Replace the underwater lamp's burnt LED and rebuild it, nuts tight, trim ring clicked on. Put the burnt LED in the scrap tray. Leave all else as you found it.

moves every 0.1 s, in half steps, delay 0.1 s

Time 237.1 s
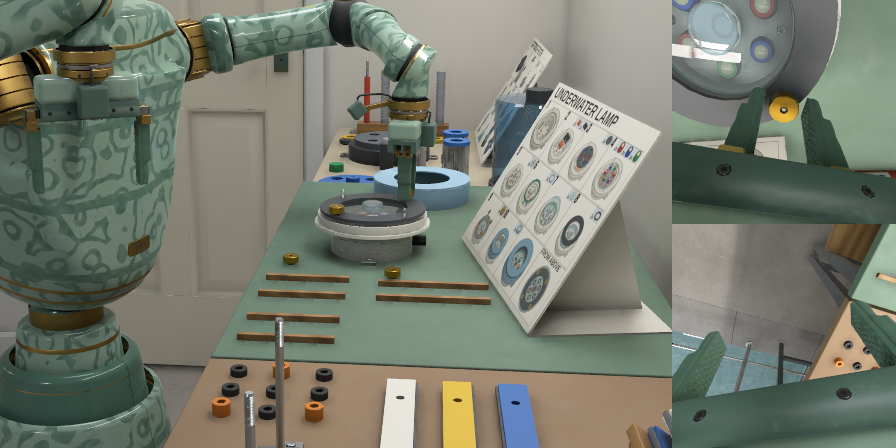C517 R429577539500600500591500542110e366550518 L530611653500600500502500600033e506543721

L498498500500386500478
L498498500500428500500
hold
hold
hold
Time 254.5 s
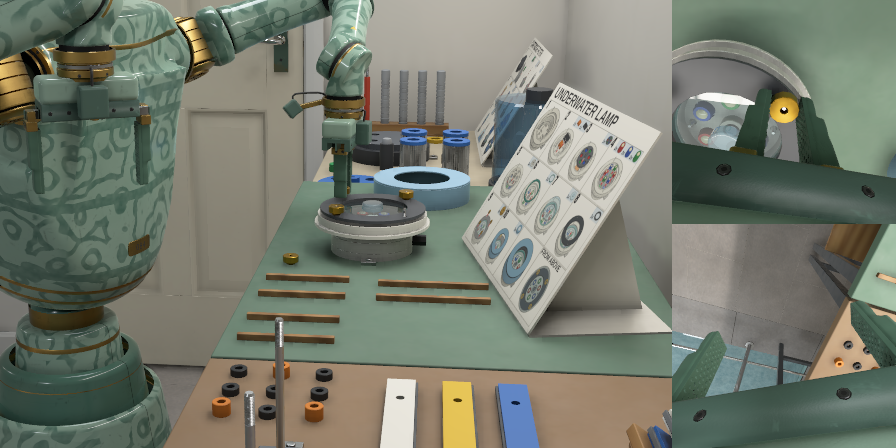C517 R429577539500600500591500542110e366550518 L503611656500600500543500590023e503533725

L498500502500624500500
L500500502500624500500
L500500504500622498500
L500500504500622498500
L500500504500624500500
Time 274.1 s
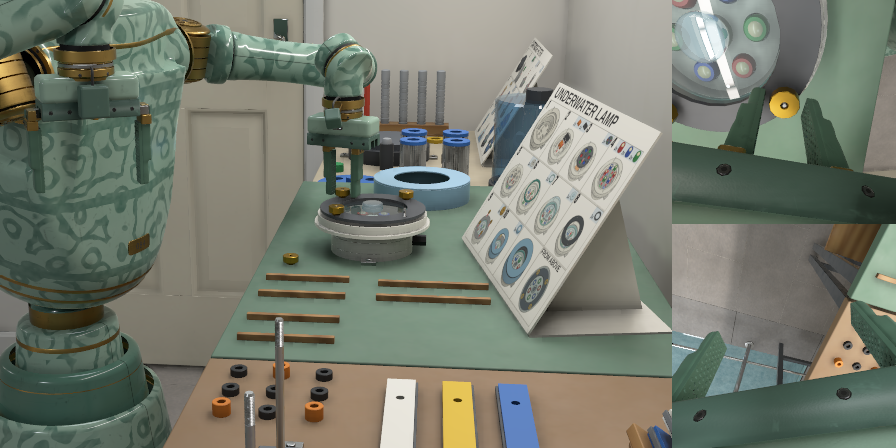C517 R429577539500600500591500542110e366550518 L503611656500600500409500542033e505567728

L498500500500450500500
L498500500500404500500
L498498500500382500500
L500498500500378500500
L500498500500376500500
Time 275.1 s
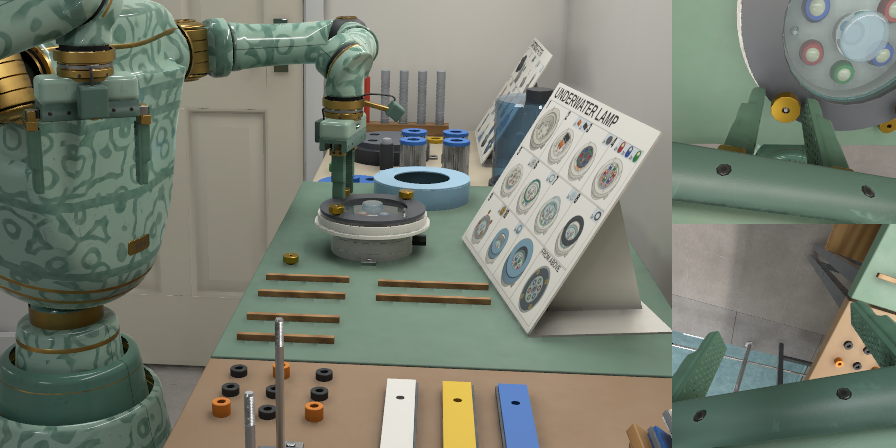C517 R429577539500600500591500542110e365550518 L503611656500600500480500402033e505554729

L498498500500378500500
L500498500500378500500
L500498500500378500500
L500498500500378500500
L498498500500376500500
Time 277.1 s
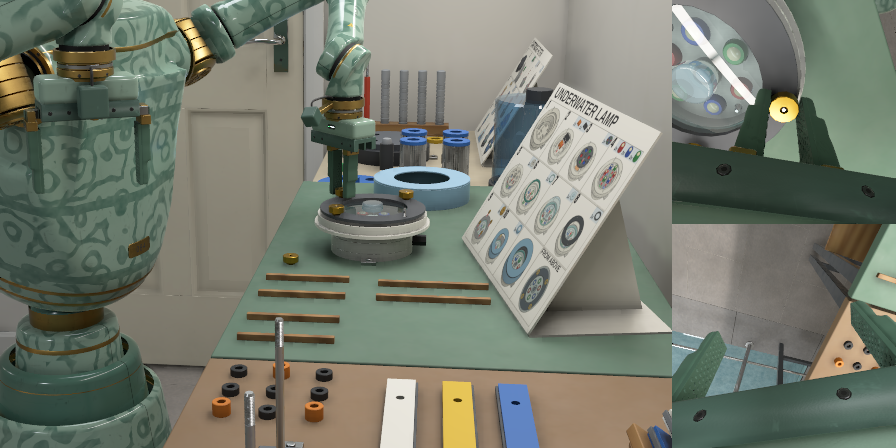C517 R429577539500600500591500542110e366550518 L503611656500600500436500577024e499522720

hold
L498498500500550500500
L498498500500596500500
L498498500498618500500
L498498500498620500500
L498498502498618500500
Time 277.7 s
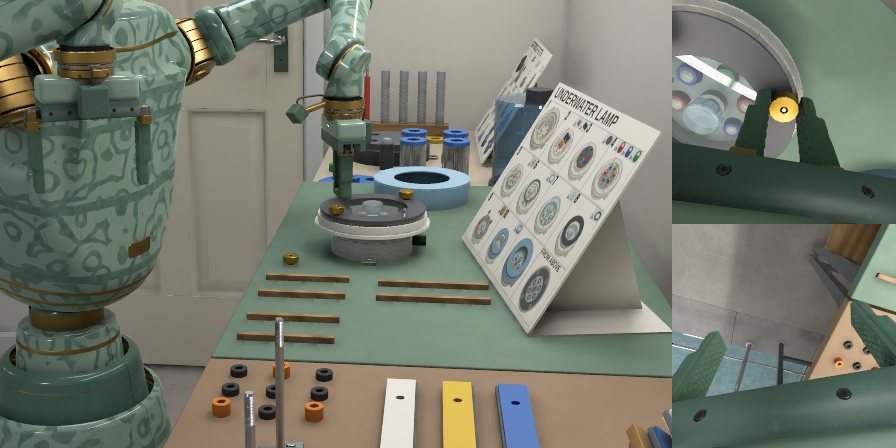C517 R429577539500600500591500542110e366550518 L503611656500600500498500600024e502529724

L500498502498616500500
L500498502498616500500
L500498502500618498500
L500498502500618498500
L500498502500618500500e505528508
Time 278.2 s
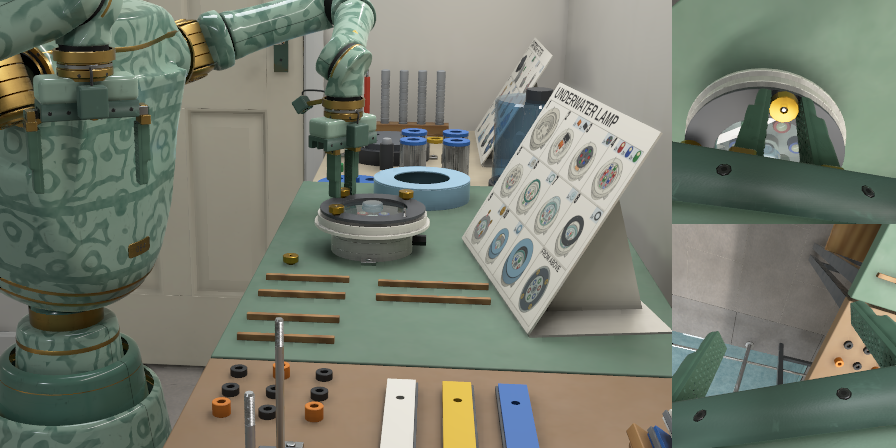C517 R429577539500600500591500542110e366550518 L503611656500600500587500550024e504539727

L500498502500618500500
L500498502500618500500
L500498502500616500500
L500498502498618500500
L500498504498618500500
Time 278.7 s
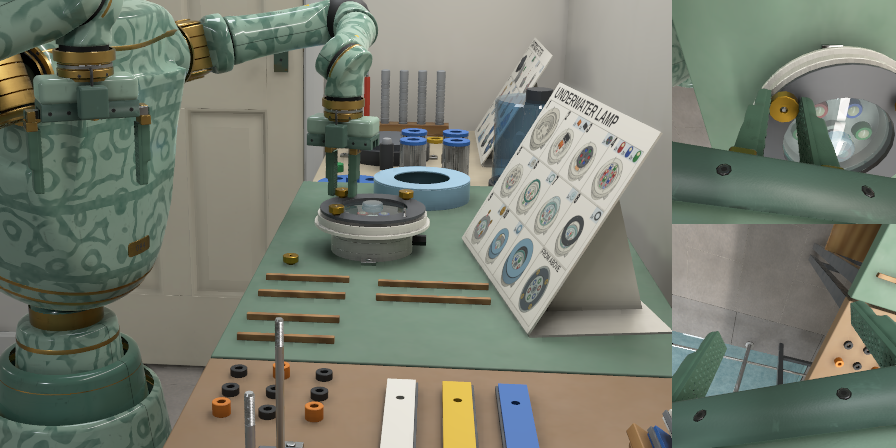C517 R429577539500600500591500542110e366550518 L503611656500600500585500447024e505547728

L500498504500618498500e500522504
L500500504500618498500
L500500504500616498500
L500500504500616498500
L500500504500618500500
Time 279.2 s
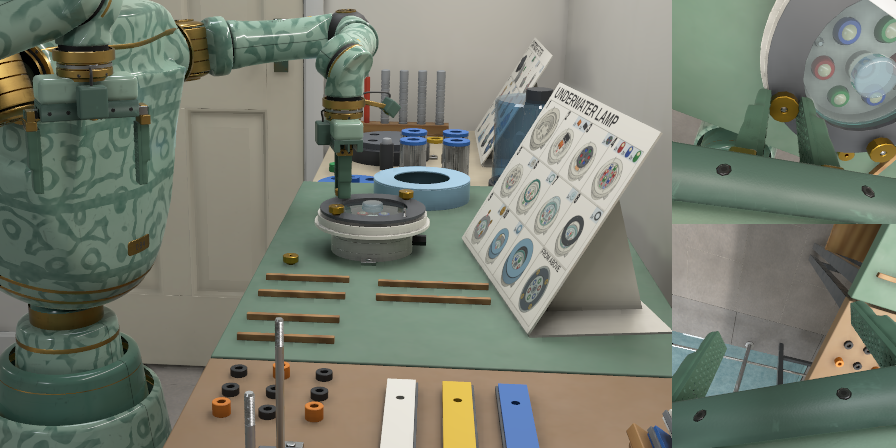C517 R429577539500600500591500542110e366550518 L503611656500600500494500400024e505553729

L500500504500618500500
L500500504500616500500
L501500506500616500500
L501500506500618500500
L503500506500620498500
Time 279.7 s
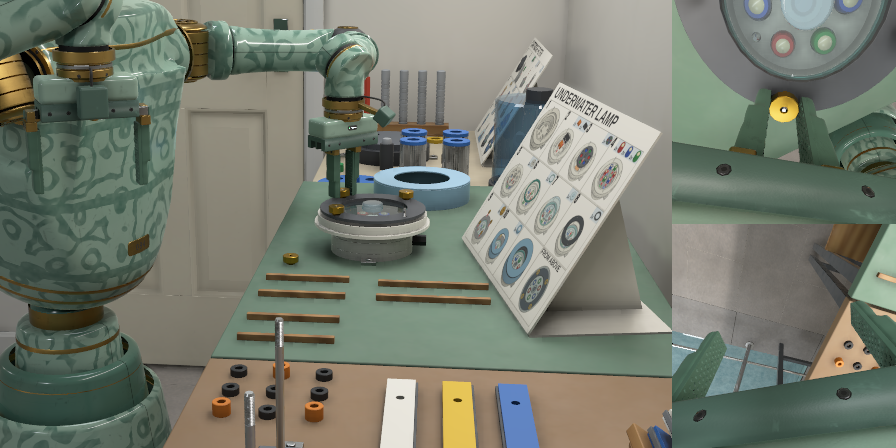C517 R429577539500600500591500542110e366550518 L503611656499600500409500458024e505561729

L502500504500612498500
L502500504500572500500
L502500502500528500500
hold
hold
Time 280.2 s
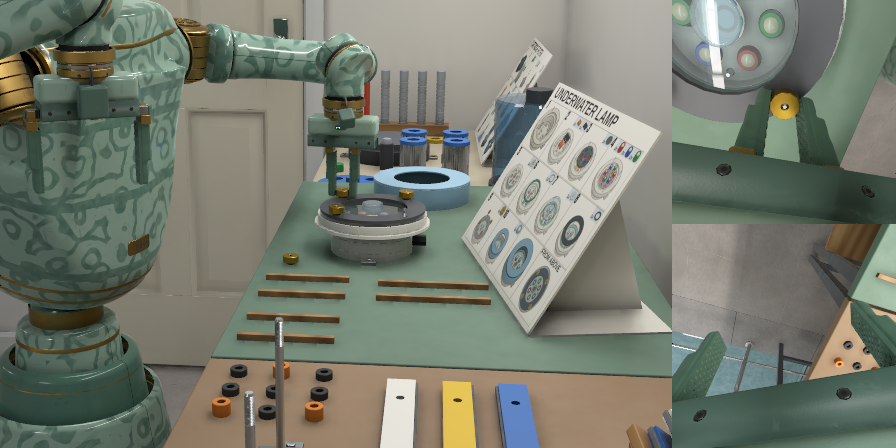C517 R429577539500600500591500542110e366550518 L503611656500600500402500520024e505565729

L500500500500502500516
hold
hold
hold
L498496500
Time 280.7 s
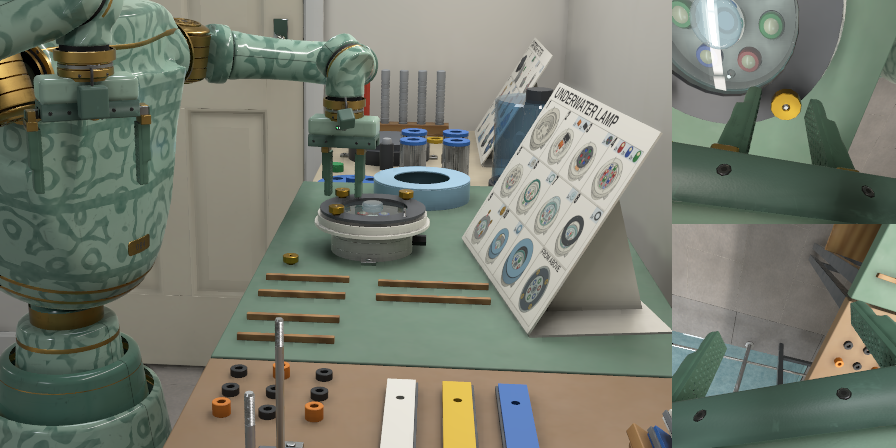C517 R429577539500600500591500542110e366550518 L503611656500600500402500521040e505565728

L500484502
L498472498500492500500
L490466487500458500500
L483470474500422500500
L475480457500398500500
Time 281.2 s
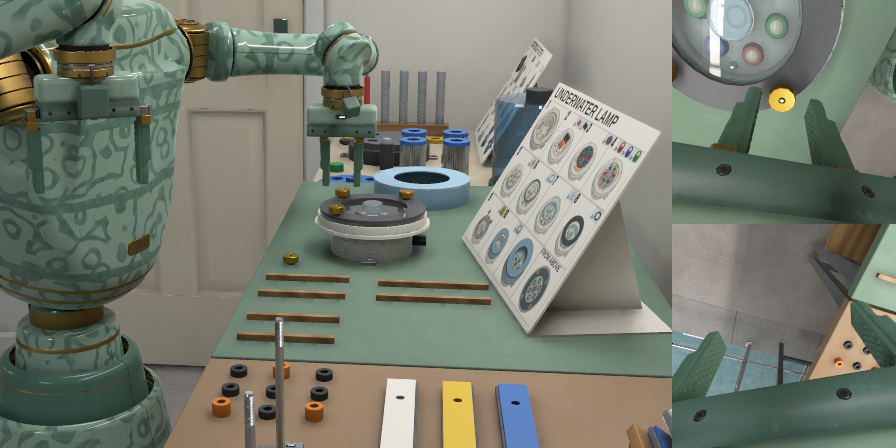C517 R429577539500600500591500542110e366550518 L502605653500600500400500492040e506558726

L467488443500386500500
L461494438500382500500
L459498436500380500500
L460498434500382500500
L460498434500382500500
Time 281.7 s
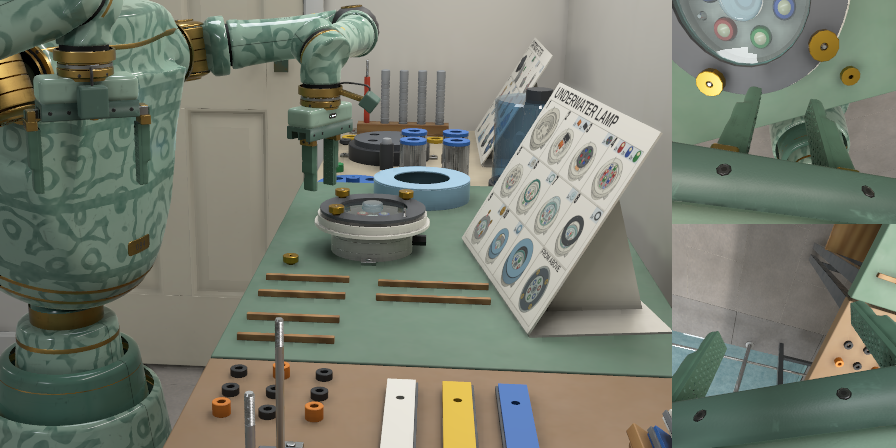C517 R429577539500600500591500542110e366550518 L492604637500600501459501409040e508545708

L463504440498382500500
L466510445498380500500
L471522455498380500500
L478534464498380500500
L485546476500382502500
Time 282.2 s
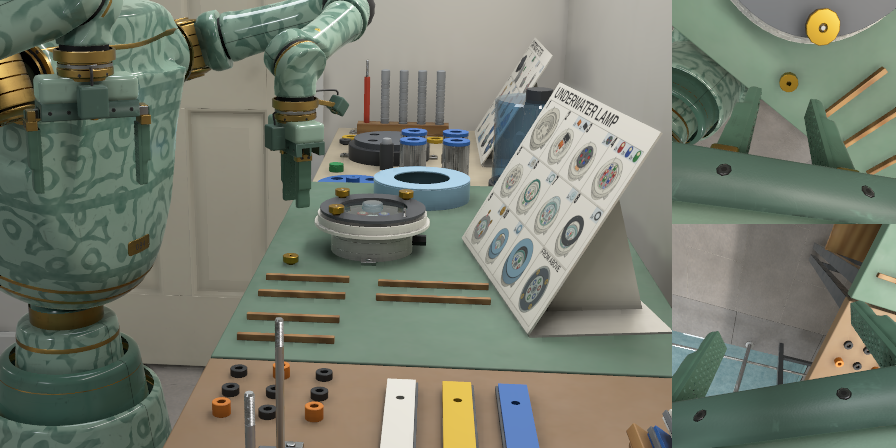C517 R429577539500600500591500542110e366550518 L485607625500600500553500415040e506536694

L490552485500384502500
L493554493498398500500
L496546496498420500500
L498526500500452500500
hold
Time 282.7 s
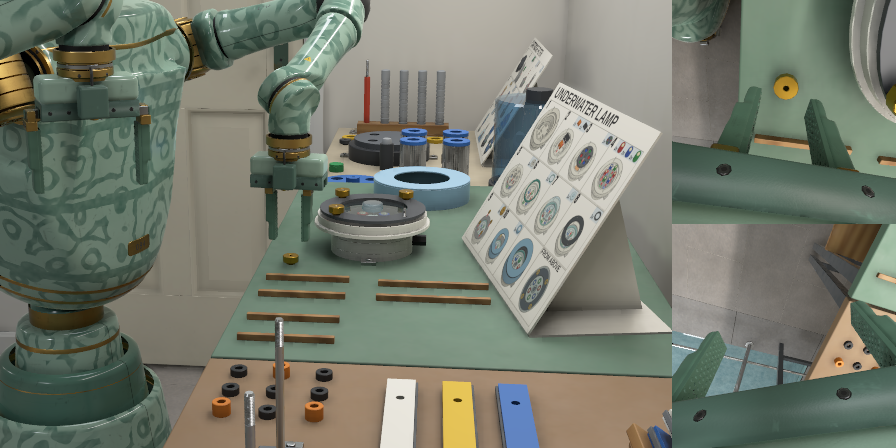C517 R429577539500600500591500542110e366550518 L483621622500600500599500490040e503535685

hold
hold
L500518500
L502536502e503518492
L502542502
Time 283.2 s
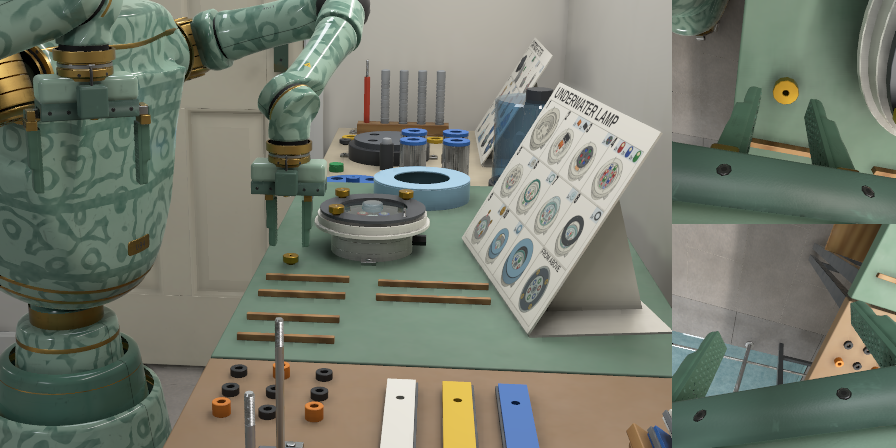C517 R429577539500600500591500542110e366550518 L483624622500600500600500491040e504537684

L502534500
L500520500
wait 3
L498500500500500500472
hold
hold
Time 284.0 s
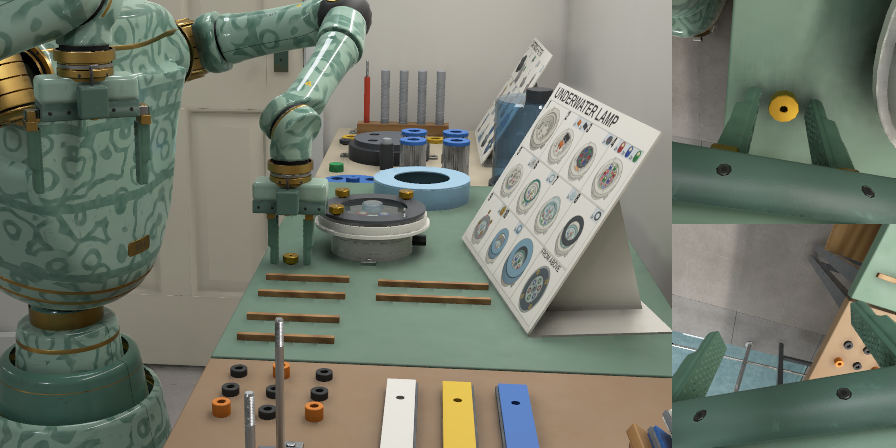C517 R429577539500600500591500542110e366550518 L483629622500600500600500491040e504540683

L500498502
hold
hold
hold
hold
L500482500500482500500
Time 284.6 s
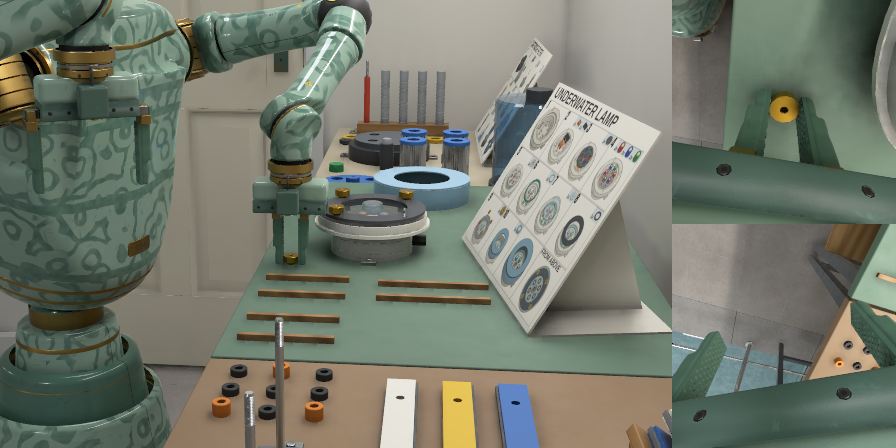C517 R429577539500600500591500542110e366550518 L483629622500600500600500491024e504540683

L500452500500452500500
L502424500500422500500
L504406502500402500500
L510404503500392500500
L518408502500388502500
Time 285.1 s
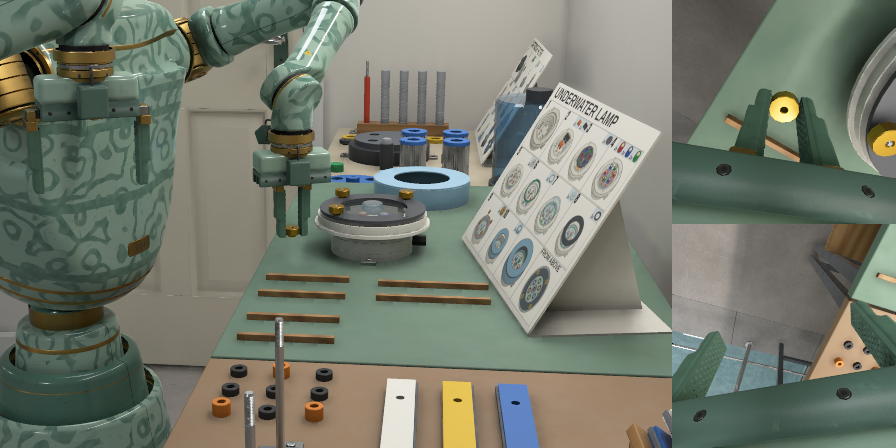C517 R429577539500600500591500542110e366550518 L484613622500600500587500549024e498521685

L535424504500386502500e470442519
L555444506500386502500e497484528
L578468509500388502500e520518532
L598488513500388500500e529538529
L610498514502386500500e529544523
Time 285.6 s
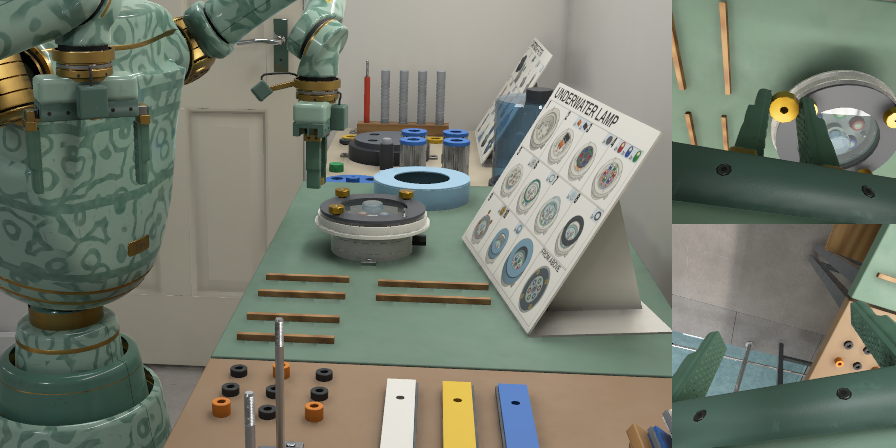C517 R429577539500600500591500542110e366550518 L499598624499600500501500600024e498518693

L610502516502386500500e519532508
L604502514502394498500e508516497
L594500512500406498500e508518495
L567504509500432498500e507518493
L533512504500466498500
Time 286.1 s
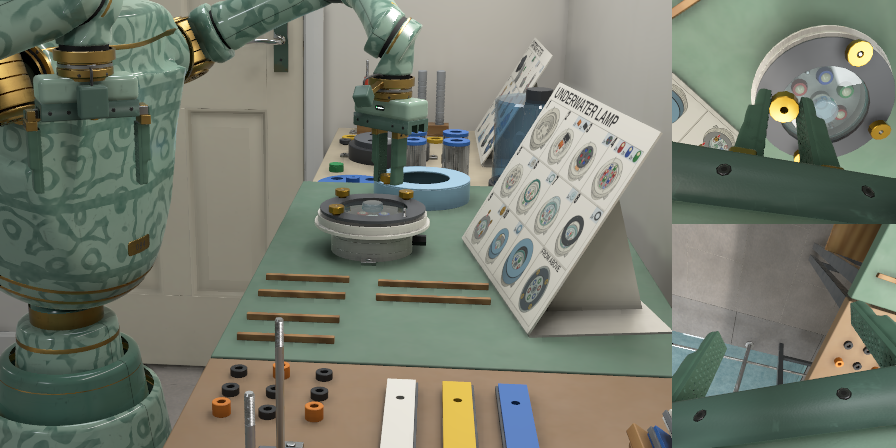C517 R429577539500600500591500542110e366550518 L525598627499600500420499560024e501525693

L506512501
hold
L498502500
hold
hold
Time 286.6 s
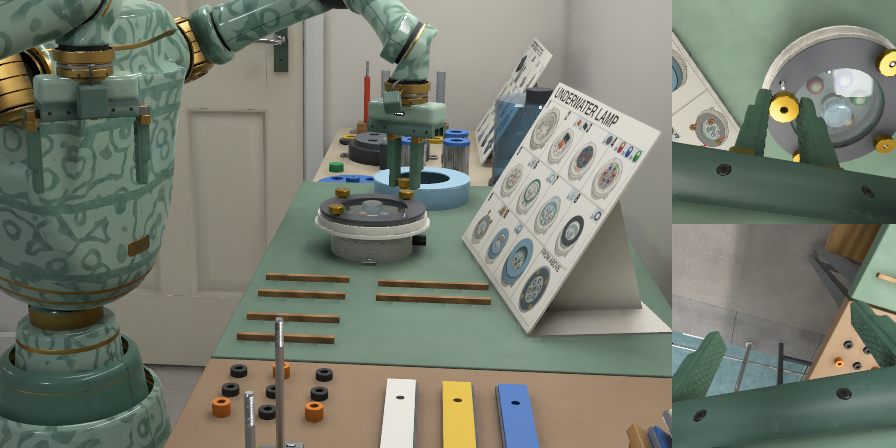C517 R429577539500600500591500542110e366550518 L527600627500600500415500553024e502525693

L500518500
L500538500
L500538502
L500522500
L498514500
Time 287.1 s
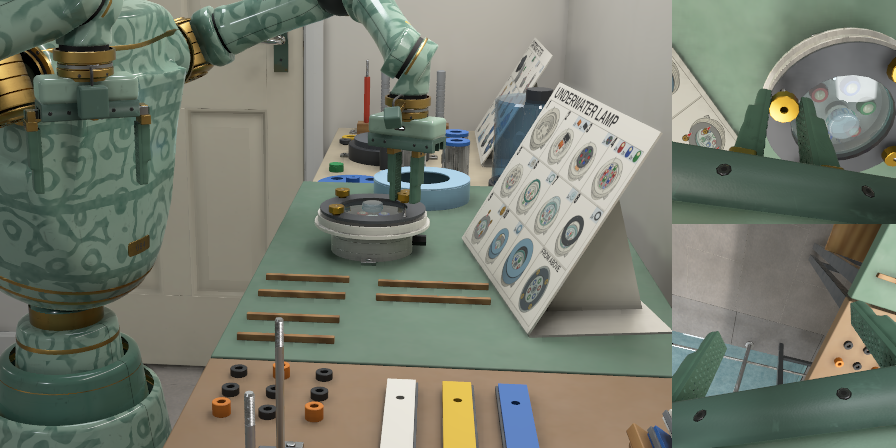C517 R429577539500600500591500542110e366550518 L528607627500600500415500553024e503529692

L498512500
L500514502
L500514500
L500508500
L498502500
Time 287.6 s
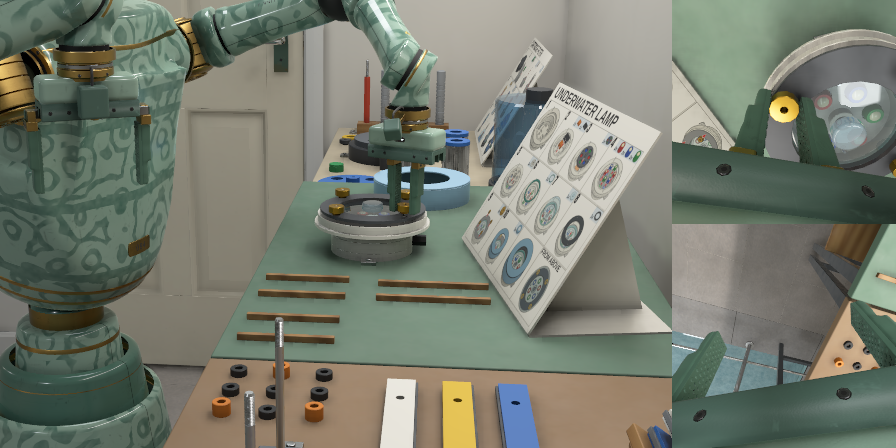C517 R429577539500600500591500542110e366550518 L528611627500600500415500553024e503531691

hold
hold
L500500500500550500500
L500500500500600500500
L500500500498620500500
L500500500498622500500
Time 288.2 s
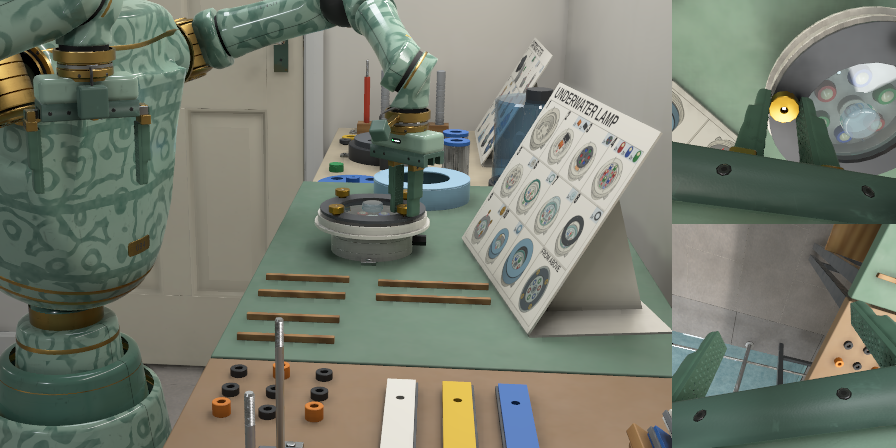C517 R429577539500600500591500542110e366550518 L528611627500600500448500585024e506536694

L500500500498622498500
L500500502498624498500e509530509
L500500502498624500500
L500500502498622500500
L500500502498622500500
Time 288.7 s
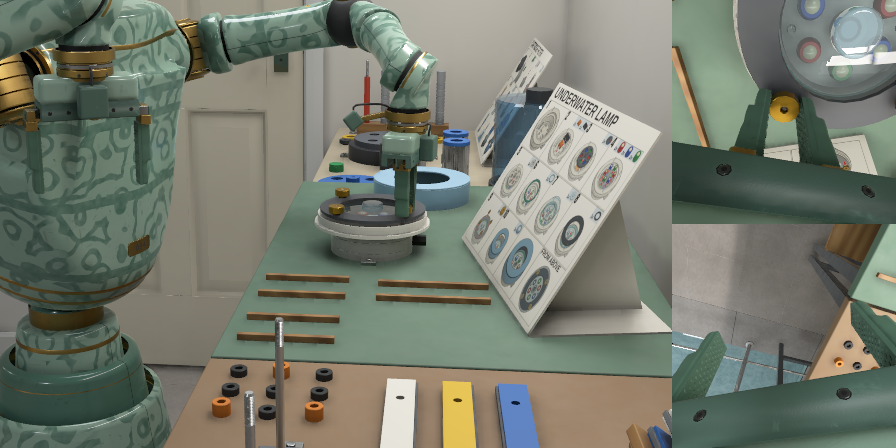C517 R429577539500600500591500542110e366550518 L527611627500600500555500584024e508545696

L500500504498622498500
L500500504498624498500
L500500504500622500500
L500500504500622500500
L502500504500622498500
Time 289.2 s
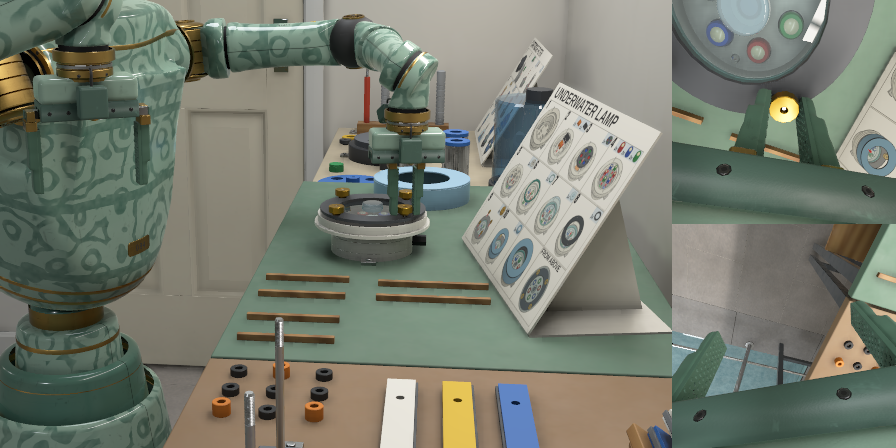C517 R429577539500600500591500542110e366550518 L527611627500600500599500487024e509554698

L503500506500622498500
L503500506500622498500
L503500506500622498500
L503500506500624498500
L505500506500622498500
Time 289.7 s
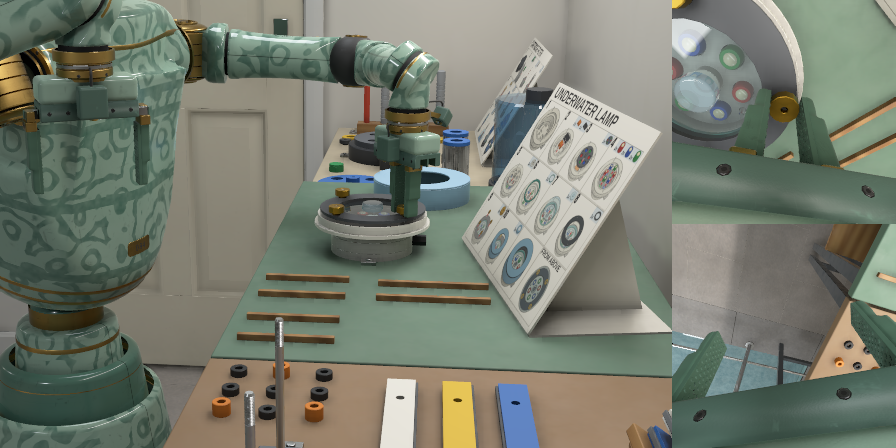C517 R429577538500600500591500542110e366550518 L527611627499600500532500405024e509562697

L505500506500622498500
L505502506498622498500
L505502506498622498500
L505502506498624498500
L505502506500624498500
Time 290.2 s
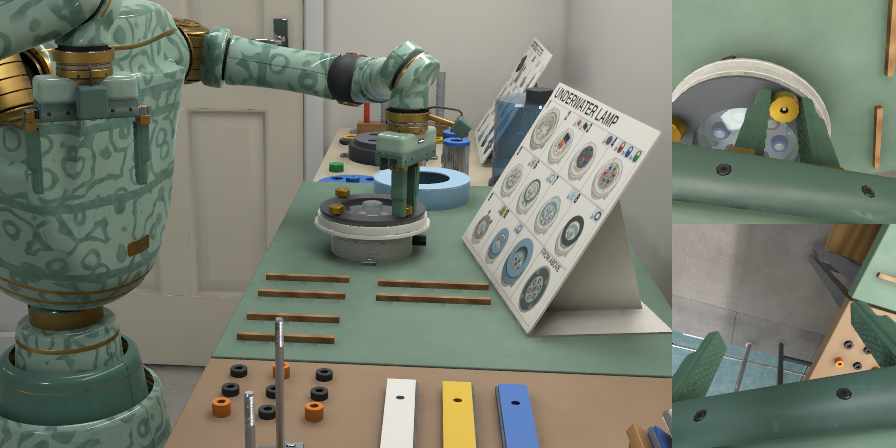C517 R429577538500600500591500542110e366550518 L527611627499600500437499422024e508569696

L505502506500624498500
L505502506500614498510
L503502506500572498500
L500502502500526500500
L498498498
